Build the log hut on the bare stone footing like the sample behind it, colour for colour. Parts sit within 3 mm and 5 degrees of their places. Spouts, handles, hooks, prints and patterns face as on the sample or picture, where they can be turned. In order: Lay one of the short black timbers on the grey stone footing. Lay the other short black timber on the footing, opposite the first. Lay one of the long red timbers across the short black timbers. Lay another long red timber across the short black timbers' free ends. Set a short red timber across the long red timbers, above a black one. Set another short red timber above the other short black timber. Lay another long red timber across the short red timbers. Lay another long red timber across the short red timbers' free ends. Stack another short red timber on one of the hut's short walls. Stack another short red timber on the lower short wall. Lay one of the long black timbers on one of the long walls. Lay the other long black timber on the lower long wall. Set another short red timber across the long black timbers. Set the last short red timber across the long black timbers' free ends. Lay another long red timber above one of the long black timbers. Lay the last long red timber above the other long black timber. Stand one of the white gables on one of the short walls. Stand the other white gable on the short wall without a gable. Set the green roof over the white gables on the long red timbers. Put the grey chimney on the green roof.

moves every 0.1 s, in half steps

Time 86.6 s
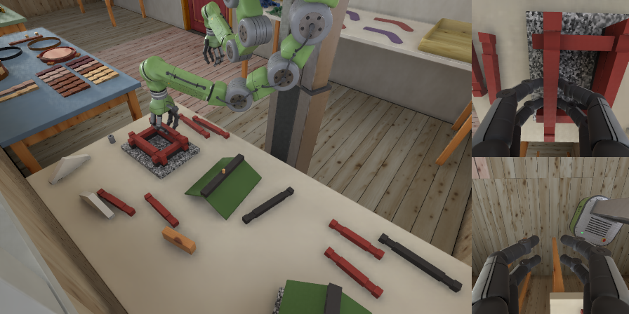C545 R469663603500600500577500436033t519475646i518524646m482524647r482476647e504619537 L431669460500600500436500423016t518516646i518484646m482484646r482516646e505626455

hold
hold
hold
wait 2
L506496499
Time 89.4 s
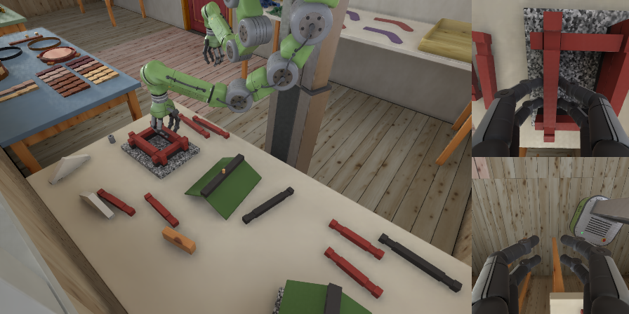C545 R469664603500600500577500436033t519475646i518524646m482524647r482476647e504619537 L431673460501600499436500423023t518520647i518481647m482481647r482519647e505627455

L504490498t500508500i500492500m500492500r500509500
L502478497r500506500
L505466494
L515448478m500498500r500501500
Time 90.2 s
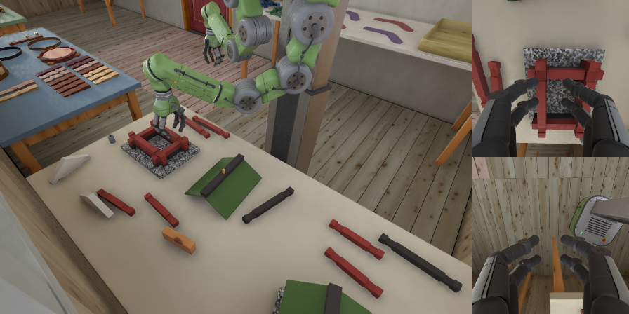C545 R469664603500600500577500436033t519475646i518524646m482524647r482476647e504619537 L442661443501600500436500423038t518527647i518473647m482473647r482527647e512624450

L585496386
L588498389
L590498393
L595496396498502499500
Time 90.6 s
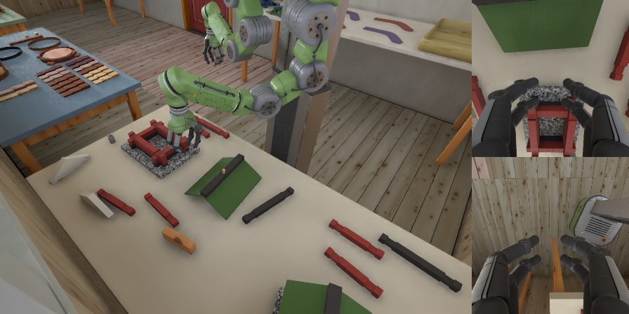C545 R469663603500600500577500436033t519475646i518524646m482524647r482476647e504619537 L459661421500600500436500424038t518527647i518473647m482473647r482527647e526625443

L598496399
L601498401
L605498402500500500500
L607498406
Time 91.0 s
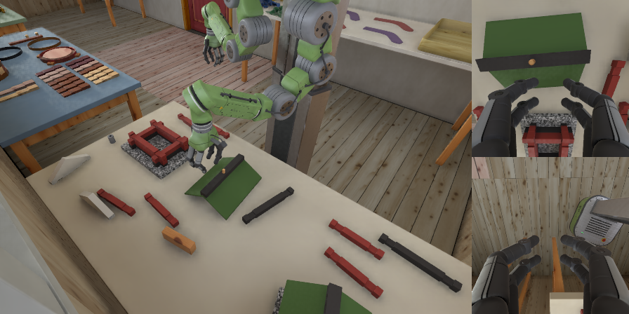C545 R469663603500600500577500436033t519475646i518524646m482524647r482476647e504619537 L480660400499600500435500424038t518527647i518473647m482473647r482527647e538624441

L611498412
L614498417
L617498419498502499500
L619498423
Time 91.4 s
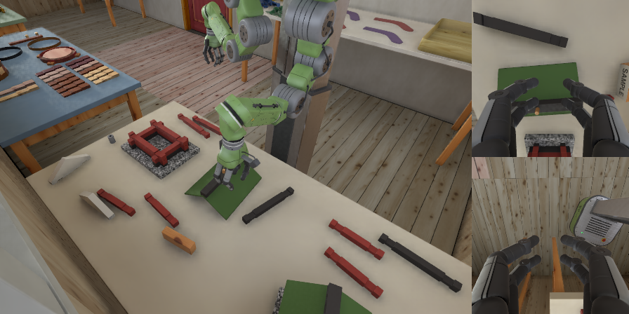C545 R469663603500600500577500436033t519475646i518524646m482524647r482476647e504619537 L503660383499600500435500424038t518527647i518473647m482473647r482527647e546623441

L621498427
L623498431
L625500435
L630508439498502496500
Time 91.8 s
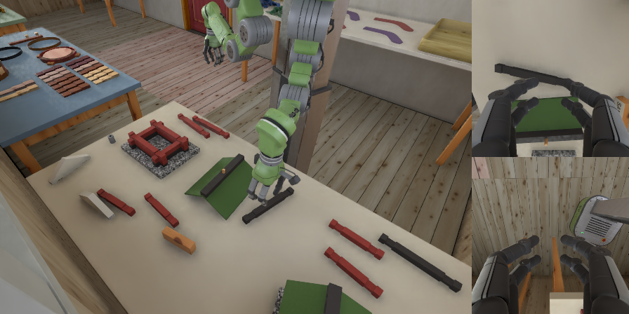C545 R469663603500600500577500436033t519475646i518524646m482524647r482476647e504619537 L528661369499600500434500425038t518527647i518473647m482473647r482527647e550621439

L630516445
L632526449
L634530453
L633532457
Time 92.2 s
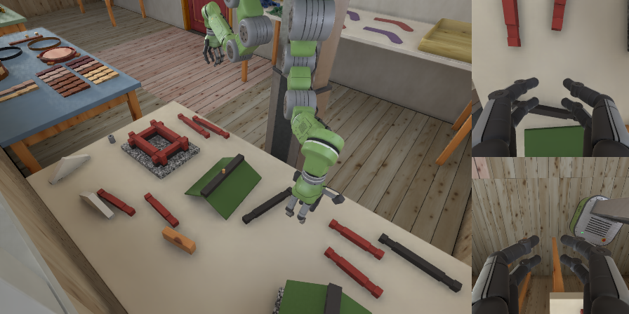C545 R469663603500600500577500436033t519475646i518524646m482524647r482476647e504619537 L555667359500600500434500425038t518527647i518473647m482473647r482527647e554622434

L635532461498502499500
L637532465
L635532471
L623530477
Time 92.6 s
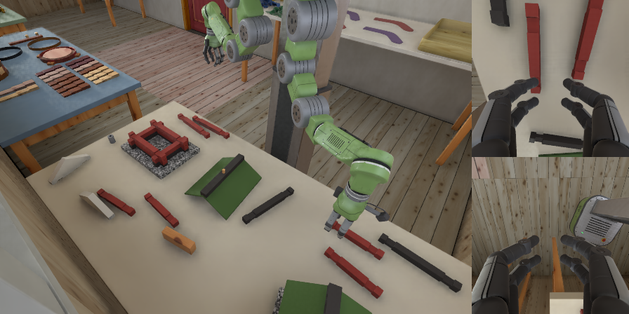C545 R469663603500600500577500436033t519475646i518524646m482524647r482476647e504619537 L582674352499600500433500426038t518527647i518473647m482473647r482527647e561623425

L606526482
L570516489
L538506494
L514500498
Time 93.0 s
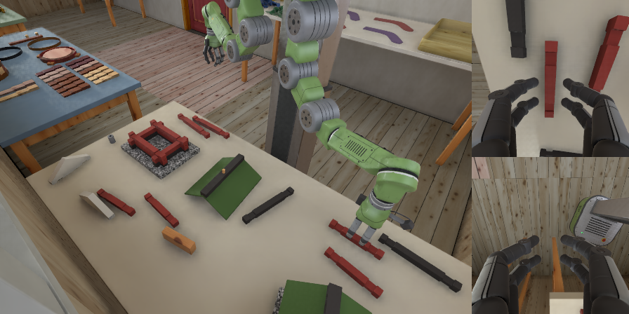C545 R469663603500600500577500436033t519475646i518524646m482524647r482476647e504619537 L595677349500600500433500426038t518527647i518473647m482473647r482527647e567622420

hold
hold
hold
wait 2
L498498503
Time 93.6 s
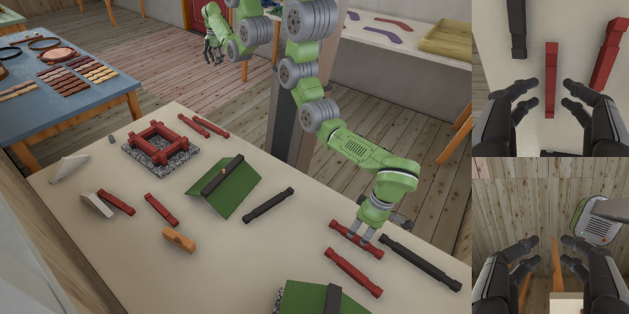C545 R469663603500600500577500436033t519475646i518524646m482524647r482476647e504619537 L595677349500600500433500426038t518527647i518473647m482473647r482527647e567622420

hold
hold
hold
L498518503t500494500i500506500m500505500r500495500
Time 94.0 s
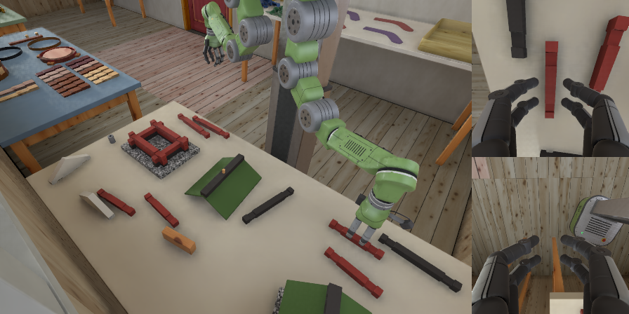C545 R469663603500600500577500436033t519475646i518524646m482524647r482476647e504619537 L595677349500600500433500426038t518527647i518473647m482473647r482527647e567623421

L498538503
L498544503t500494500i500506500m500505500r500495500
L499532502500502500500t500494500i500506500m500505500r500495500
L499518502t500494500i500506500m500505500r500495500
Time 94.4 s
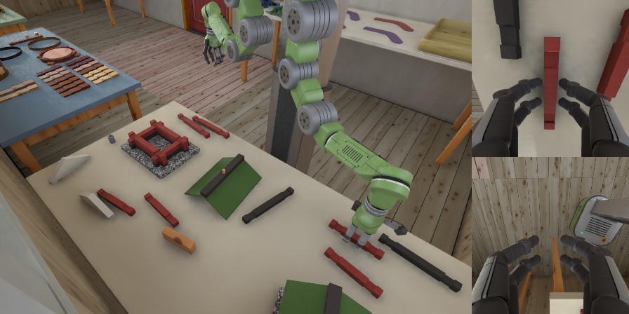C545 R469663603500600500577500436033t519475646i518524646m482524647r482476647e504619537 L595685350500600500433500426024t518520647i518480647m482478647r482521647e566625421

Lt500494500i500506500m500505500r500495500
Lt500499500i500501500m500505500r500495500
Li500501499m500505500r500495500
L499490502t500495498i500506498m500504499r500496499
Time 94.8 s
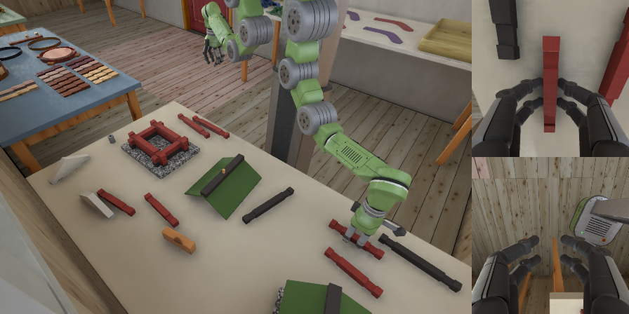C545 R469663603500600500577500436033t519475646i518524646m482524647r482476647e504619537 L594686350500600500433500426020t518517647i518482647m482482647r482517647e566626421

L496474502t500490496i500513495m500510496r500490496
L485444503500504500500t500486494i500520492m500517492r500483492
L465418508500508500500t500485494i500521491m500518492r500482492
L434404516500516500500
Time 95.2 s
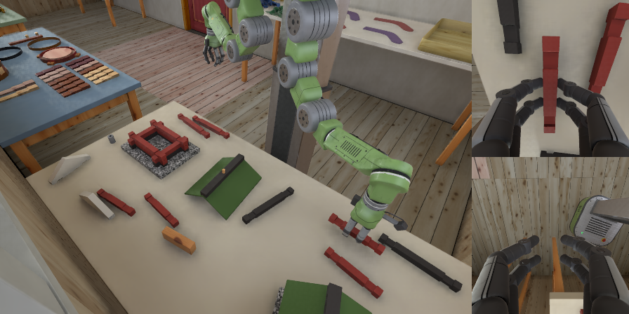C545 R469663603500600500577500436033t519475646i518524646m482524647r482476647e504619537 L591677350500600500431500428016t518515646i518483647m482484646r482516646e565623422

L406404522500524500500
L386422528502528501500
L380446533502528501500
L377472536502530501500
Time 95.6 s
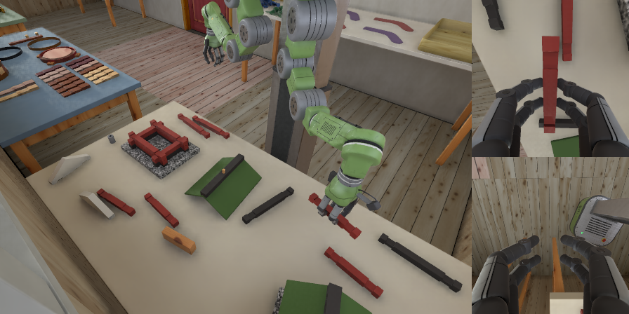C545 R469663603500600500577500436033t519475646i518524646m482524647r482476647e504619537 L569661356501600499419500442016t518515646i518483647m482484646r482516646e558618430

L379490537502530501500
L379498540502532501500
L381498544502532501500
L382498547502530501500
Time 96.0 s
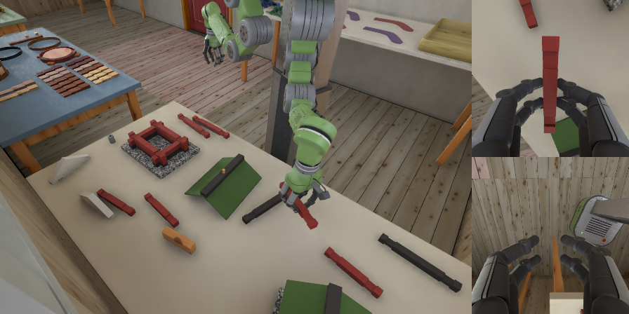C545 R469663603500600500577500436033t519475646i518524646m482524647r482476647e504619537 L545660364501600499408501461016t518515646i518483647m482484646r482516646e553618438

L382498549502530501500
L385498552502530501500
L385498555502530501500
L389498557500530503500
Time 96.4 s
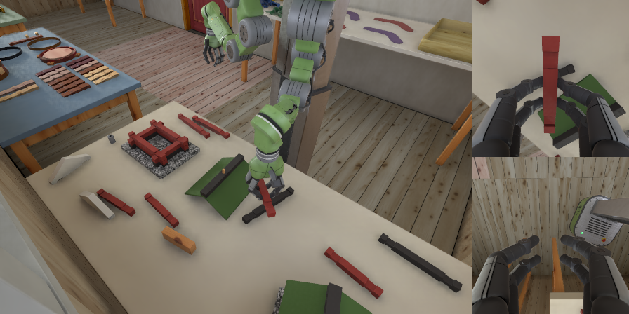C545 R469663603500600500577500436033t519475646i518524646m482524647r482476647e504619537 L521660374501600499402501481016t518515646i518483647m482484646r482516646e550618442

L388500562502532504500
L388498564503532502500
L391496564502530501500
L393498568502530501500
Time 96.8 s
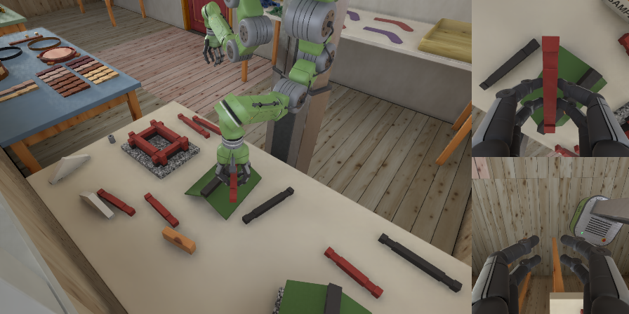C545 R469663603500600500577500436033t519475646i518524646m482524647r482476647e504619537 L498660387501600500400501504016t518515646i518483647m482484646r482516646e546618442

L396498571500530503500
L396498573500530503500
L396496576502530501500
L400498579502532501500
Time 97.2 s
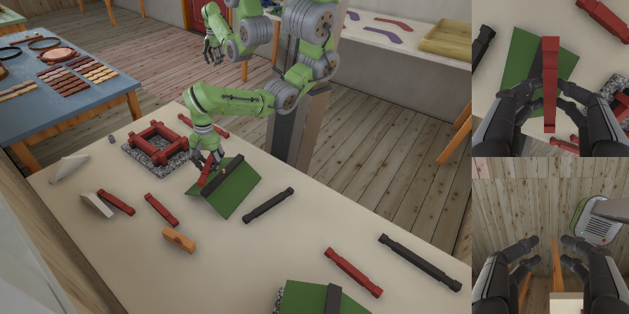C545 R469663603500600500577500436033t519475646i518524646m482524647r482476647e504619537 L476660402501600499403501525016t518515646i518483647m482484646r482516646e538618441

L403498581500532503500
L403500584500530503500
L405502585502530501500
L409508586502530501500
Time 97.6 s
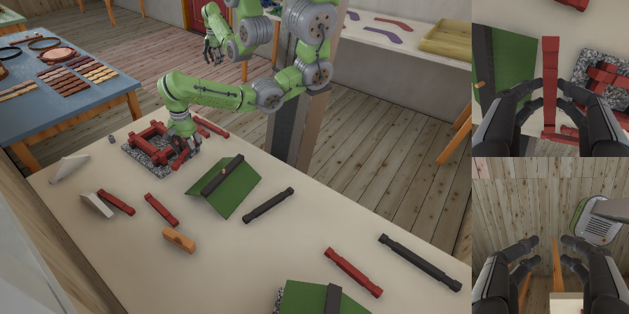C545 R469663603500600500577500436033t519475646i518524646m482524647r482476647e504619537 L456661419501600499411502545016t518515646i518483647m482484646r482516646e526617442

L413514587500530503500
L426516577502526504500
L442516564503522502500
L462510541502514501500
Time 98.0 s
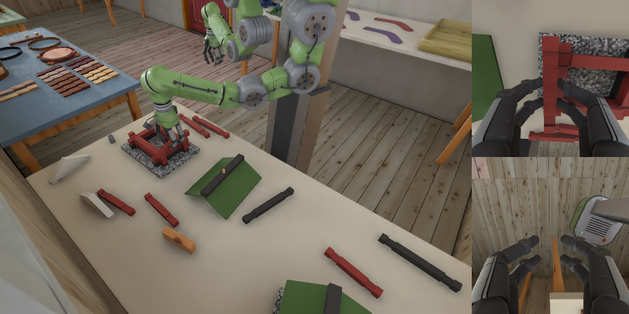C545 R469664603500600500577500436033t519475646i518524646m482524647r482476647e504619537 L440665435501600500421501561016t518515646i518483647m482484646r482516646e514617446

L483504522500508503500
L495498509
L502498501
hold
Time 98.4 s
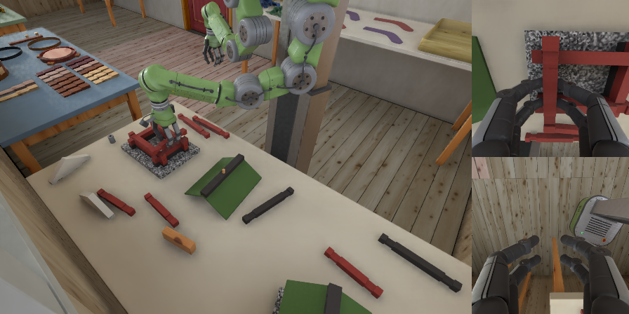C545 R469663603500600500577500436033t519475646i518524646m482524647r482476647e504619537 L437666438500600500423500564016t518515646i518483647m482484646r482516646e512617447

hold
hold
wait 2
L504496498
Lt500487495i500520492m500518492
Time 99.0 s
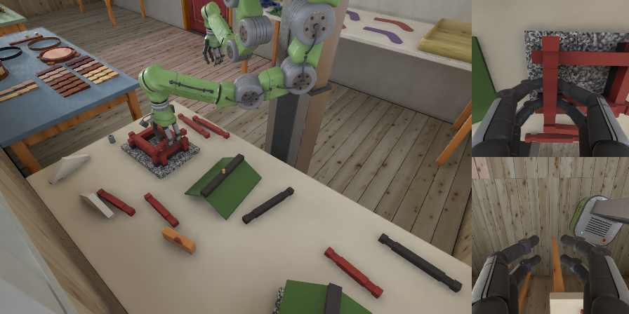C545 R469664603500600500577500436033t519475646i518524646m482524647r482476647e504619537 L437666438500600500423500564016t518515646i518483647m482484646r482516646e512617447

L504496498
hold
hold
L503498500
L504502498499500502500
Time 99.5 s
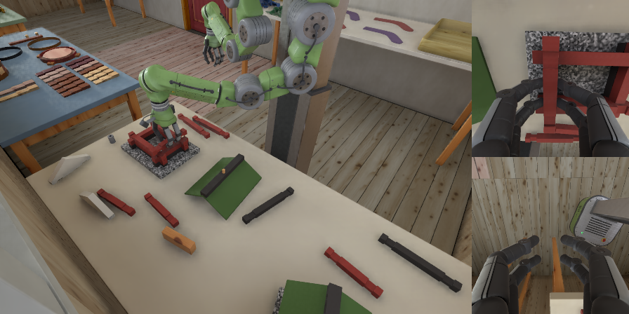C545 R469664603500600500577500436033t519475646i518524646m482524647r482476647e504619537 L437666437500600500423500564016t518515647i518483647m482484646r482516646e513617447

L504506498496502502500
L506508499
L503508500
L503508500
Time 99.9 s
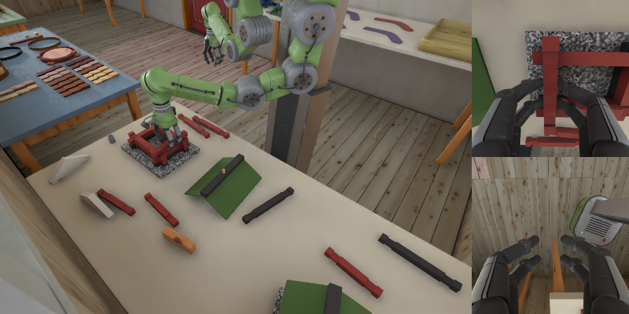C545 R469664603500600500577500436033t519475646i518524646m482524647r482476647e504619537 L438668437499600498424501565016t518515647i518483647m482484646r482516646e513619447

L503508500
L503506500
L503502500
L503500500
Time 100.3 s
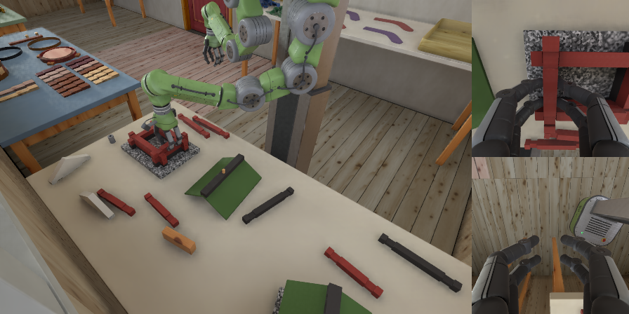C545 R469664603500600500577500436033t519475646i518524646m482524647r482476647e504619537 L438670437499600498424501565016t518515647i518483647m482484646r482516646e514620447

hold
hold
L503496500t500489496i500517494m500516494r500485494
L503494500t500495499i500507498m500507498r500493498
Lt500501500i500499500m500499500r500501500
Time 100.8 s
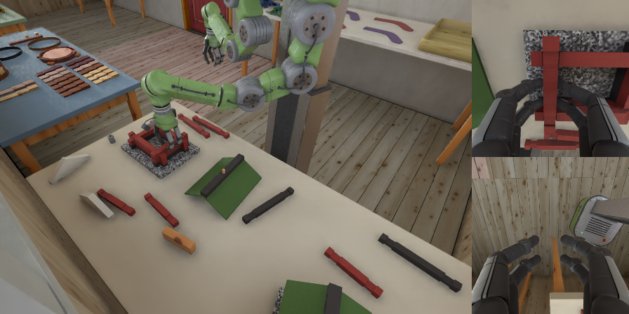C545 R469664603500600500577500436033t519475646i518524646m482524647r482476647e504619537 L438670437499600498424501565017t518516647i518483647m482484646r482516646e514620447

hold
Lt500501500i500499500m500499500r500501500
Lt500502500i500498500m500498500r500502500
L503494500t500505500i500496500m500496500r500504500
L503490500t500510500i500491500m500491500r500509500
